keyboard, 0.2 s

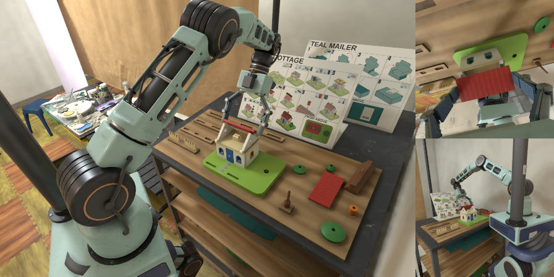R 62 461 649, -37 83 -42, 75 0 -66, 131. Base. Camera 598, -7 61 79, 99 11 0

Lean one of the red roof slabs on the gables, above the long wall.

> f7 x9
